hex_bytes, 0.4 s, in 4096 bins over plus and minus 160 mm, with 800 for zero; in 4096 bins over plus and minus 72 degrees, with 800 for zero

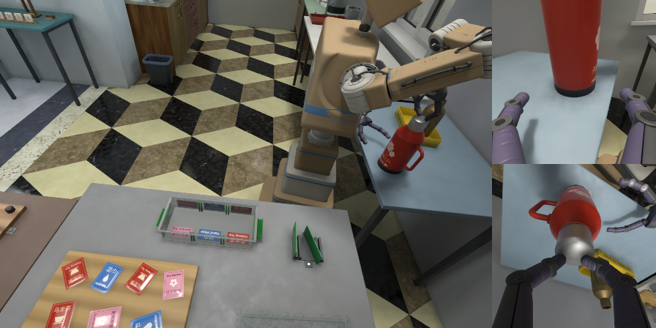R 707 496 799, 30 95 10, -33 1 94, 19, tips 0 -19 146, 0 17 145. L 664 712 918, 35 18 -92, -93 0 -36, 124, tips 0 71 146, 0 -70 147. Base. Camera 1552, 4 71 71, 100 -6 0

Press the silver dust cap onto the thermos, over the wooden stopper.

838803889800800800D8E80081A7EE8007C77F08038067FD80080080002F800800800800800800800800800
